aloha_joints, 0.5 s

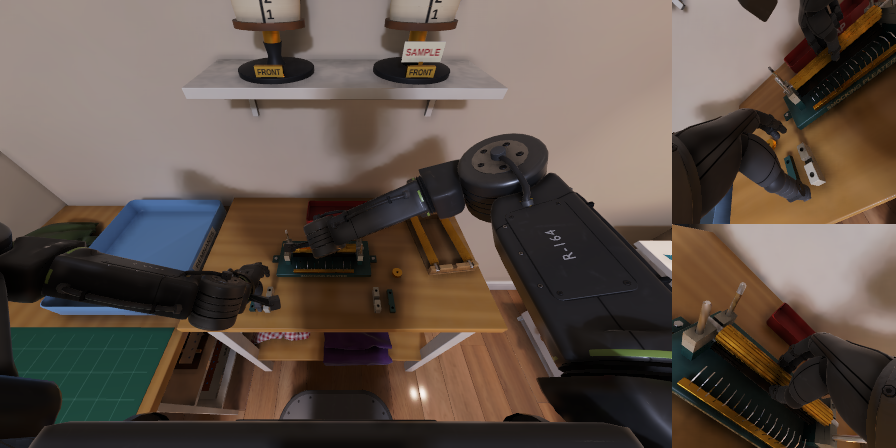R joints 96 7 -122 101 49 -67 112, 498 35 63, 0 -1 -100, 100 0 0, 17, tips 13 24 104, 20 54 106, 6 55 105, -8 34 53, -17 33 47. L joints 91 56 -127 144 22 -79 110, 369 181 69, 0 0 -100, -100 -10 0, 73, tips 12 4 104, 20 -82 105, 5 -82 105, -8 -33 55, -18 -33 50. Torso joints 719. Base. Head 0 49. Camera 133 2 586, 66 0 -75, 0 -100 0
[1.585, 0.973, -2.219, 2.518, 0.384, -1.384, 1.921, 0.91, 0.012, 0.004, 0.104, 0.020, -0.082, 0.105, 0.005, -0.082, 0.105, -0.008, -0.033, 0.055, -0.018, -0.033, 0.050, 1.671, 0.131, -2.129, 1.765, 0.852, -1.163, 1.947, 0.22, 0.013, 0.024, 0.104, 0.020, 0.054, 0.106, 0.006, 0.055, 0.105, -0.008, 0.034, 0.053, -0.017, 0.033, 0.047, 0.719, 0.000, 0.000, 0.000, 0.002, 0.852]

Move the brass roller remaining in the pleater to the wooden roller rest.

[1.584, 0.972, -2.219, 2.517, 0.383, -1.384, 1.922, 0.91, 0.012, 0.004, 0.104, 0.020, -0.082, 0.105, 0.005, -0.083, 0.105, -0.008, -0.033, 0.055, -0.018, -0.033, 0.049, 1.829, 0.187, -2.042, 1.853, 1.017, -1.216, 1.875, 0.03, 0.015, 0.044, 0.097, 0.018, 0.043, 0.102, 0.005, 0.046, 0.101, -0.008, 0.034, 0.050, -0.018, 0.034, 0.044, 0.719, 0.000, 0.000, 0.000, 0.004, 0.851]
